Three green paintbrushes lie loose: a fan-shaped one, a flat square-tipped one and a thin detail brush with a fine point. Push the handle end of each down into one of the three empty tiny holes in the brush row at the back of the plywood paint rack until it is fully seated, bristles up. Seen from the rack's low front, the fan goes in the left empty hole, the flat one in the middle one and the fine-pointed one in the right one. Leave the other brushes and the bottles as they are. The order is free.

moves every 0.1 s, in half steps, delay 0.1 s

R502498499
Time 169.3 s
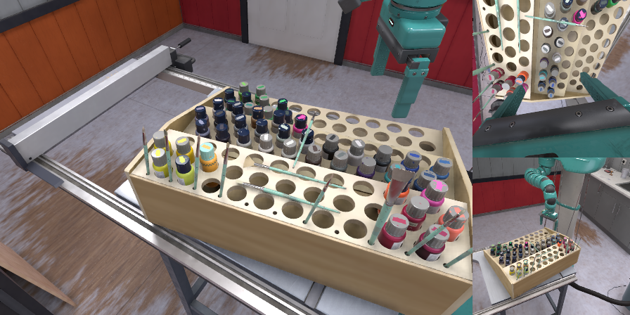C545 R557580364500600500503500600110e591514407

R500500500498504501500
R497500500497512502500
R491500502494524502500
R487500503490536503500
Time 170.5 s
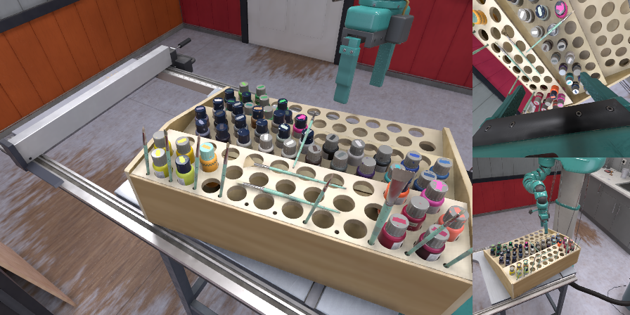C545 R546580365490597476573523564110e591530418

R466506509468574485500
R471504505472562487500e502550493
R477502503477548487500e500542490
R483502501483536488500
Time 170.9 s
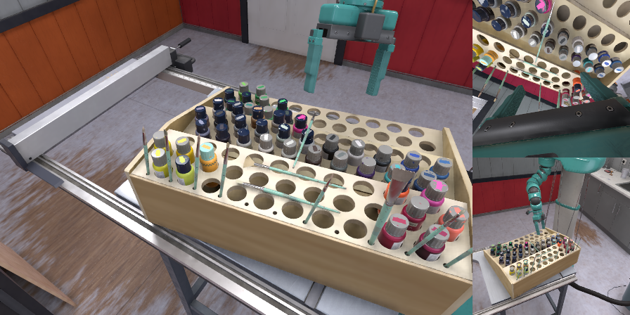C545 R539581368485591462596523515110e593543417

R490500500489524493500
R497500500495512496500
hold
hold
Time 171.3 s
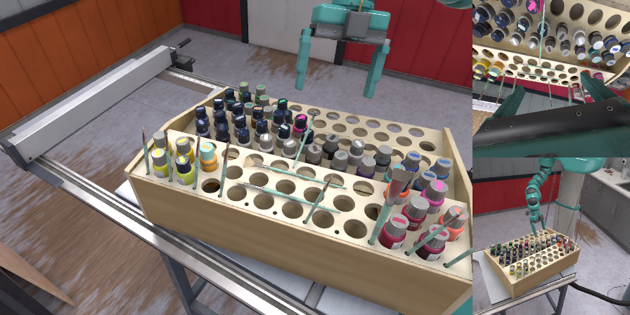C545 R537582368483589458598518499110e592548416

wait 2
R503498498
R505498496
R505498496
hold
